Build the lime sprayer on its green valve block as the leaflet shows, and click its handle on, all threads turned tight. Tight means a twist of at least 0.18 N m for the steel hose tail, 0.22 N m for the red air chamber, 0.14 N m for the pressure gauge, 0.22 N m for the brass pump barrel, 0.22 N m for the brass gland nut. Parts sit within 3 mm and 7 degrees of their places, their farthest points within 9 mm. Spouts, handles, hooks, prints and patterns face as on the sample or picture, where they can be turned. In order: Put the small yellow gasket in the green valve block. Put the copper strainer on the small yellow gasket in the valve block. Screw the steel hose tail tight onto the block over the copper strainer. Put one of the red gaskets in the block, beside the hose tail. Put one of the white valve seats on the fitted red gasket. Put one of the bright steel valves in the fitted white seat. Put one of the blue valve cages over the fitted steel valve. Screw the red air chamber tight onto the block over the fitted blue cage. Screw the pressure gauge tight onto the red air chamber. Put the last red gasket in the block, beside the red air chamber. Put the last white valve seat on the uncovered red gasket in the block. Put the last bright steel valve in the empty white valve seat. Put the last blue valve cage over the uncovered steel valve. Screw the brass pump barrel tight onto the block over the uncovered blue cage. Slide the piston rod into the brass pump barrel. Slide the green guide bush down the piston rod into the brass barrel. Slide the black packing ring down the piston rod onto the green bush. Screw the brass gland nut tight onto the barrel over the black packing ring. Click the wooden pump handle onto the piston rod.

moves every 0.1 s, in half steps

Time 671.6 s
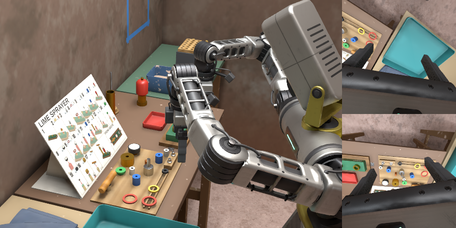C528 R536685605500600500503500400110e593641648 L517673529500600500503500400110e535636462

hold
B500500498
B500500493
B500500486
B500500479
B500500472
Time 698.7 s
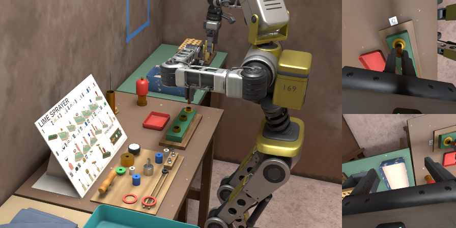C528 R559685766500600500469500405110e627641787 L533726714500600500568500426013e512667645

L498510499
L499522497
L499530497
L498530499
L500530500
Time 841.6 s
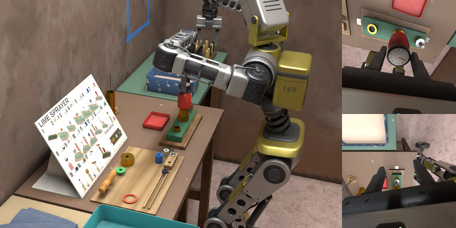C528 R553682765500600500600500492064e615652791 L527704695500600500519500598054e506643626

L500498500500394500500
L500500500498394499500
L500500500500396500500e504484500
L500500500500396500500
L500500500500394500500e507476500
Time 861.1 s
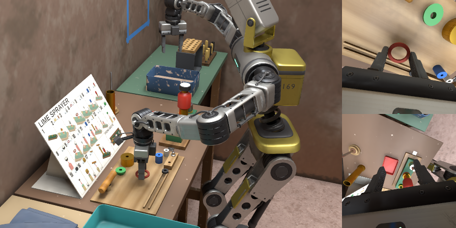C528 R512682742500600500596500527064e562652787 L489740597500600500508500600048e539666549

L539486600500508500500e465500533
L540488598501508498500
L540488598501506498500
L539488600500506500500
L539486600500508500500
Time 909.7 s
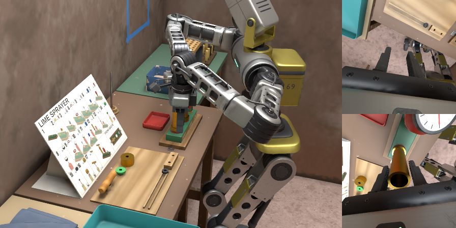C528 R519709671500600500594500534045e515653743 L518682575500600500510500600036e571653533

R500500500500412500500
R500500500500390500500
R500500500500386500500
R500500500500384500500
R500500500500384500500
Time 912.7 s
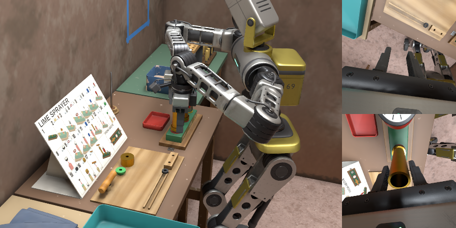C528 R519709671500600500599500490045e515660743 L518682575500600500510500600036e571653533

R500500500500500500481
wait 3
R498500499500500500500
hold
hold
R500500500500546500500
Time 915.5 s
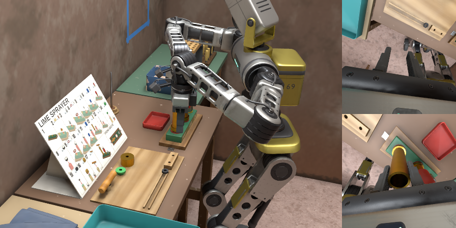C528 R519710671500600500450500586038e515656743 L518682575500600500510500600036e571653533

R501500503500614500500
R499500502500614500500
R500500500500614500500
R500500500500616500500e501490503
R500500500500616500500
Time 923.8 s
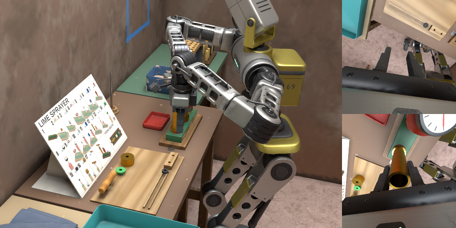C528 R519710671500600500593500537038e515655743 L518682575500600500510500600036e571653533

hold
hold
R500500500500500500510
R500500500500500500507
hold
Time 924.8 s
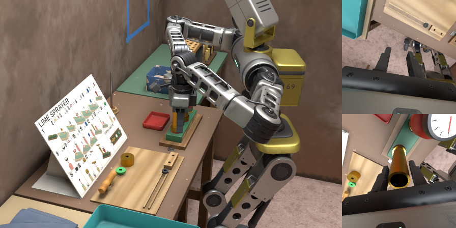C528 R519710671500600500585500552045e515655743 L518682575500600500510500600036e571653533

R500500500500424500500
R500500500500424500500e500498500
R500500500500428500500
R500500500500454500500
hold
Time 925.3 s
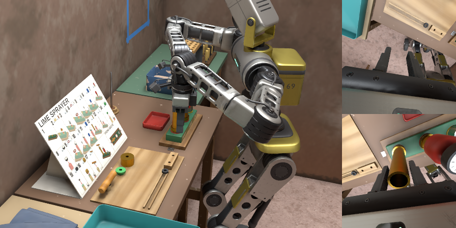C528 R519710671500600500540500592045e515655743 L518682575500600500510500600036e571653533

hold
R500500500500500500481
hold
hold
hold
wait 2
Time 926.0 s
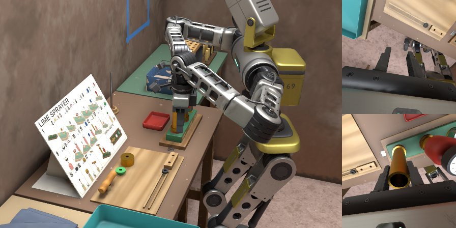C528 R519710671500600500539500592038e515655743 L518682575500600500510500600036e571653533

R500500500500508500500
R500500500500548500500
R500500500500590500500
R500500500500610500500
R500500500500606500500
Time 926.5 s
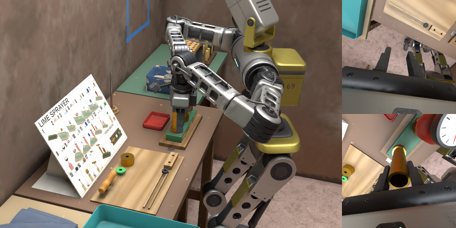C528 R519710671500600500586500551038e515655743 L518682575500600500510500600036e571653533

R500500500500568500500
R500500500500526500500
hold
hold
R500500500500500500510
R500500500500500500507
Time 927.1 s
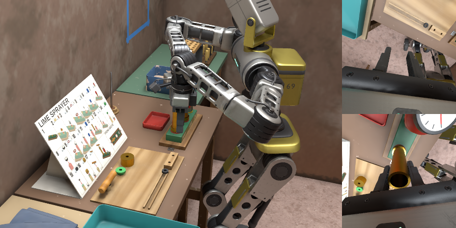C528 R519710671500600500594500533038e515655743 L518682575500600500510500600036e571653533

hold
hold
R500500500500494500500
R500500500500468500500e501494503
R500500500500440500500
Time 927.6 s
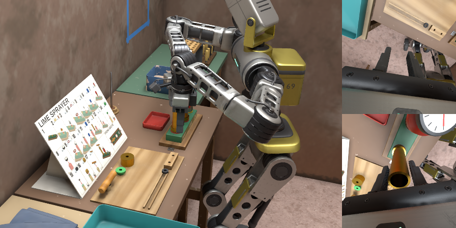C528 R519710671500600500593500537045e515655743 L518682575500600500510500600036e571653533

R500500500500428500500
R500498500500424500500
R500500500500424500500
R500500500500428500500
R500500500500454500500
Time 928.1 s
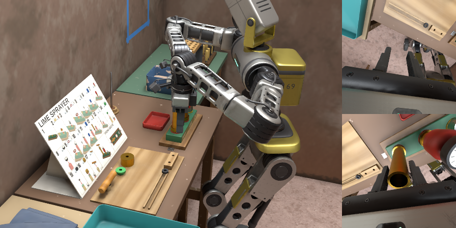C528 R519710671500600500545500589045e515655743 L518682575500600500510500600036e571653533

hold
hold
R500500500500500500481
hold
hold
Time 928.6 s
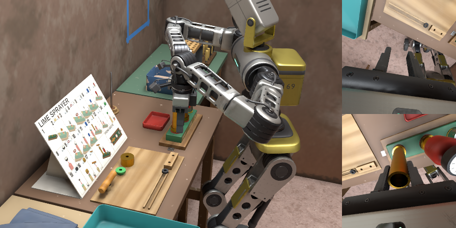C528 R519710671500600500538500592037e515656743 L518682575500600500510500600036e571653533

hold
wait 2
R500500500500508500500
R500500500500548500500
R500500500500590500500
R500500500500612500500
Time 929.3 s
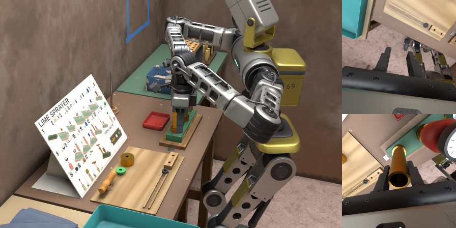C528 R519710671500600500572500569038e515655743 L518682575500600500510500600036e571653533

R499500502500610500500e501490498
R500500500500570500500
R500500500500530500500
hold
hold
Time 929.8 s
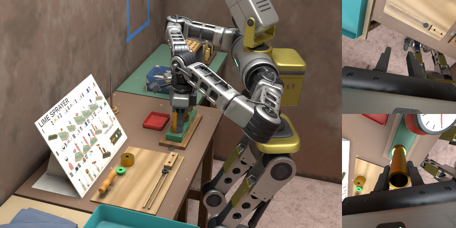C528 R519710671500600500594500534038e515654743 L518682575500600500510500600036e571653533

R500500500500502500510
R500500500500502500508
hold
hold
R500496500
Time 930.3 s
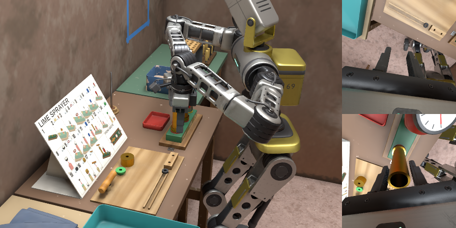C528 R519710671500600500594500533046e515654743 L518682575500600500510500600036e571653533

R500480500
R500460500
R500440500
R496428502500500500478
R486438510
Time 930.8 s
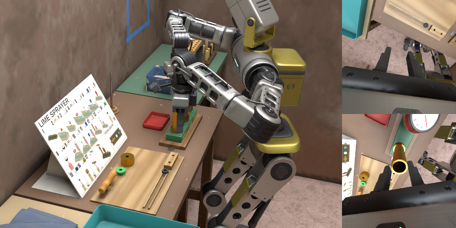C528 R519698671500600500594500533038e516648743 L518682575500600500510500600036e571653533

R474458522500504500500
R451480540500506500500
R429496557500508500500
R417506568500510500500
R412508572500510500500
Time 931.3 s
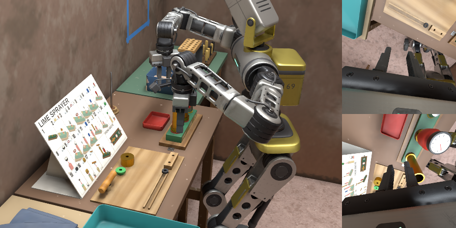C528 R504693683500600500596500527024e520648752 L518682575500600500510500600036e571653533

R411506574500508500500
R411506574500508500500
R410506571502510501500
R410506571502510501500
R410506571502510501500
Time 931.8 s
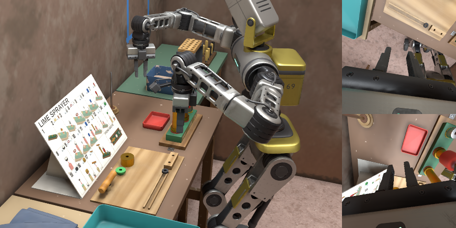C528 R478695704501600500598500518024e524651759 L518682575500600500510500600036e571653533

R411506574500508500500
R410506571501508503500
R410506571501510503500
R412504568502510501500
R419504565502508501500
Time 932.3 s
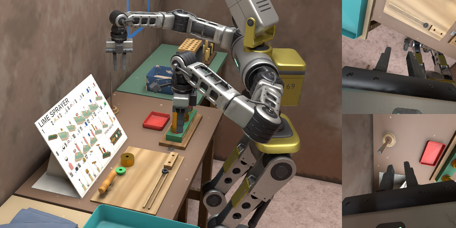C528 R457696722501600500599499511024e521652754 L518682575500600500510500600036e571653533

R436504549501506503500
R455502533
R475500513
hold
R498498499
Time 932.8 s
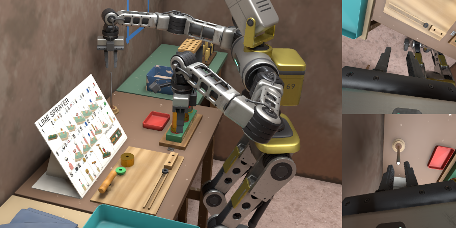C528 R447697730500600500600500508024e517652747 L518682575500600500510500600036e571653533

R500498500500502500500
hold
R499500497500500500500
R498504499
R498516496
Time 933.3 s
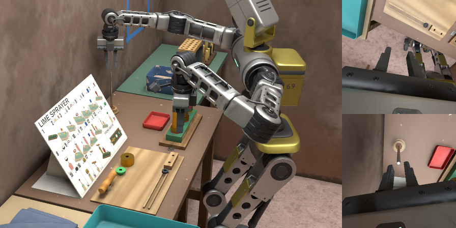C528 R447697730500600500600500508024e517652747 L518682575500600500510500600036e571653533

R498530496
R498544496
R500554500
R500562500
R500566500
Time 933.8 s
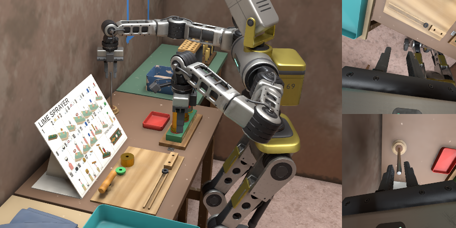C528 R447710729500600500600500508024e517657747 L518682575500600500510500600036e571653533

R500558500
R500544500
R500522500
R500508500
hold
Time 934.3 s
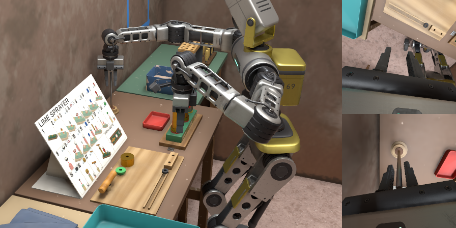C528 R447718729500600500600500508024e517662748 L518682575500600500510500600036e571653533

R500500500500500500476
hold
hold
hold
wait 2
R500482500
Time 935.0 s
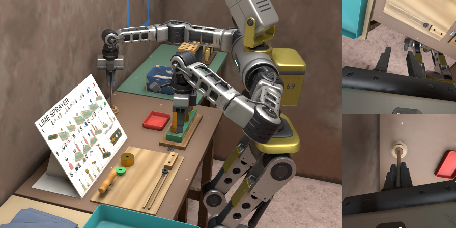C528 R447718729500600500600500508010e517662748 L518682575500600500510500600036e571653533

R500464500
R500444500
R503434499
R514430490500496500500
R529434476500492500500
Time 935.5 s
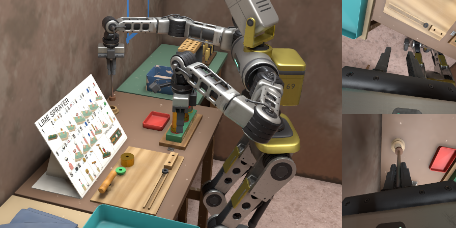C528 R449703727500600500600500510010e517656748 L518682575500600500510500600036e571653533

R550440458500490500500e520468532
R567442446500490500500
R577444442501490498500
R576444439498488499500
R576444439498488499500
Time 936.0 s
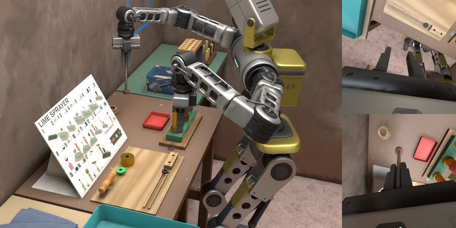C528 R467688713499600500598501519010e522648756 L518682575500600500510500600036e571653533

R577444438498488499500
R577444438501488498500e507464497
R577444438500488500500e509452494
R577442438498488499500e509444486
R577444438498488499500e511444483
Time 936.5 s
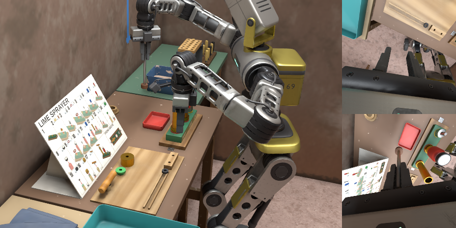C528 R487673697500600500595500530010e525638756 L518682575500600500510500600036e571653533

R577444438500488500500e510440476
R577444438500488500500e513438472
R577444438498488499500e511442467
R576448439499488497500e516440463
R576458439501490498500e515446462
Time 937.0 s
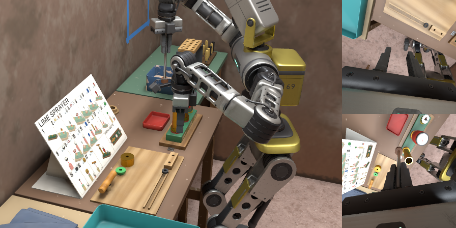C528 R507659680500600500592500540010e528622748 L518682575500600500510500600036e571653533

R573468440500490500500e508458460
R559482452500492500500e503474469
R540492466498494499500
R521496482
hold
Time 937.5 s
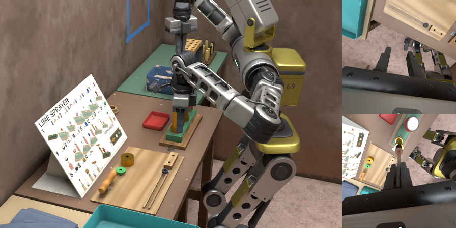C528 R519656671500600500589500545010e530616741 L518682575500600500510500600036e571653533

hold
hold
R499532497
R500562496
R499556497
R501532498
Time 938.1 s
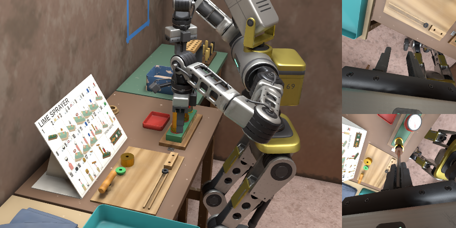C528 R519664670500600500589500545010e527619742 L518682575500600500510500600036e571653533

R501518498
R500516500
R499510502
hold
hold
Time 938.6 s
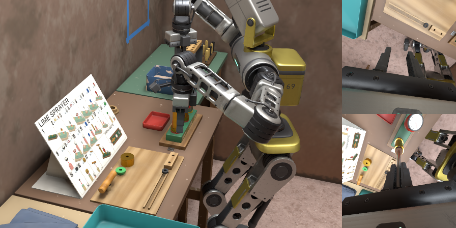C528 R519668670500600500589500545010e527620742 L518682575500600500510500600036e571653533

R500524500
R500550500
R500568500
R498580499
R498584499
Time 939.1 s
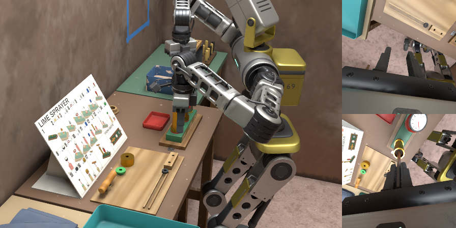C528 R519679670500600500589500545010e524624742 L518682575500600500510500600036e571653533

R500584500
R501576498
R500564500
R500550500
R500538500
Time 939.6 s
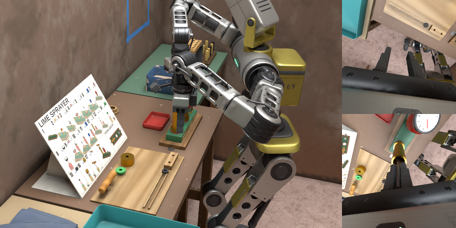C528 R519694670500600500589500545010e521630742 L518682575500600500510500600036e571653533

R501532498
R501530498
hold
R500524500
hold
hold
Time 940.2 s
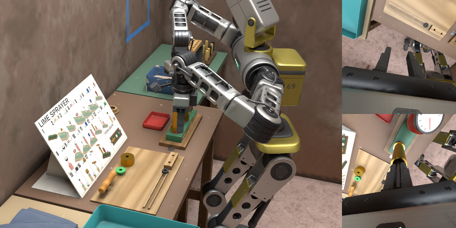C528 R519697670500600500589500545010e520631742 L518682575500600500510500600036e571653533

R500512500 L483516508500488500515
R498502499500500500510 L468532517500478500500
R498500499500500500508 L457546527500470500500
R500494500 L451552533500464500500
R502472501 L450556535500460500500
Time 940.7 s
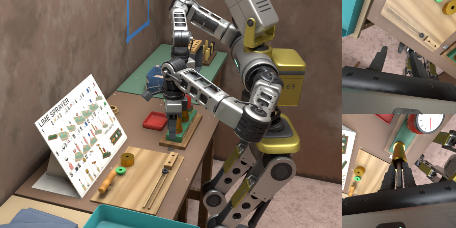C528 R519697670500600500589500545018e520631741 L511690579500600500493500600051e563654535

R500446500 L448556534500460500500
R498418499 L448558534499462502500
R499406502e524458503 L448558534501462503500
R499424513e525466513 L450558535502462501500
R499452528 L448556534500462500500
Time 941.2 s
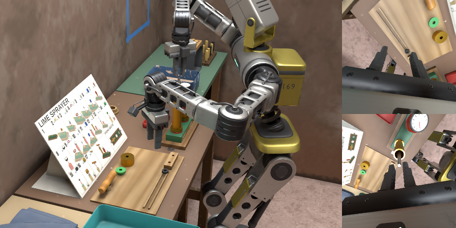C528 R519677671500600500589500545018e525623743 L496706589500600500455500589051e550657541

R495482553 L447556535499462502500e451508533
R490502579 L447556535499462502500e453512534
R491510596 L448556534499462502500
R492512603 L450558535500462500500
R491512605 L450556535502462501500
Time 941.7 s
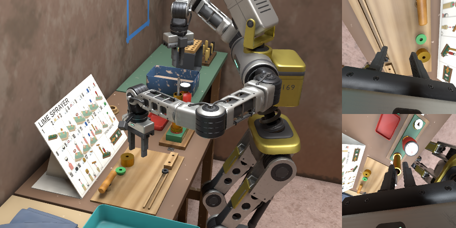C528 R517676689500600499589500545018e534629762 L484720597500600499429501571051e537662551

R491512605 L448556534502462501500
R489512604e561538572 L448556534499462502500
R489512604 L451556533499462502500
R491512605 L460546527502468501500
R491512605 L471534520502478501500
